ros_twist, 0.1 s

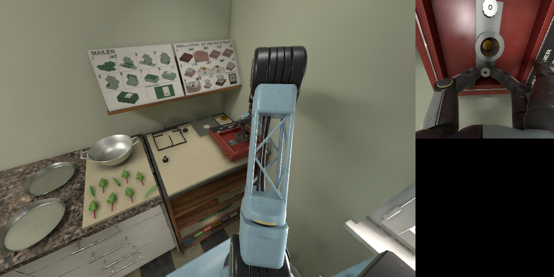R 633 -429 99, 10 0 -100, 100 -2 10, 20, tips 0 -21 175, 30 107 170, 0 22 178, -30 107 170. Camera 17 165 724, 70 -35 -63, -45 -89 0

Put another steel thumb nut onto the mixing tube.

twist: {linear: {x: 0.000, y: 0.000, z: 0.000}, angular: {x: 0.00, y: 0.00, z: 0.00}}
gripper: {position: 0.005}
thumb: {thumb_x: 0.000, thumb_y: 0.000, thumb_z: 0.000}
index: {index_x: 0.000, index_y: 0.000, index_z: 0.000}
middle: {middle_x: 0.000, middle_y: 0.000, middle_z: 0.000}
ring: {ring_x: 0.000, ring_y: 0.000, ring_z: 0.000}
